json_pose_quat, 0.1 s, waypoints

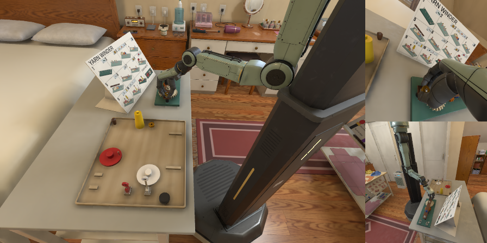R 433 233 75, 0 0 -100, 84 54 0, 17, tips 23 37 147, 30 72 148, 8 75 148, -13 48 74. Base. Camera -282 526 630, 62 -35 -70, -45 -89 5
{"arm": {"position": [0.433, 0.233, 0.075], "rotation": [0.000, -0.481, -0.877, 0.001], "gripper": 0.017, "thumb": [0.023, 0.037, 0.147], "index": [0.030, 0.072, 0.148], "middle": [0.008, 0.075, 0.148], "ring": [-0.013, 0.048, 0.074]}, "base": [0.000, 0.000, 0.000]}

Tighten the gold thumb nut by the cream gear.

{"arm": {"position": [0.436, 0.234, 0.076], "rotation": [0.002, -0.370, -0.929, 0.000], "gripper": 0.002, "thumb": [0.022, 0.064, 0.137], "index": [0.029, 0.062, 0.145], "middle": [0.008, 0.063, 0.144], "ring": [-0.013, 0.049, 0.071]}}
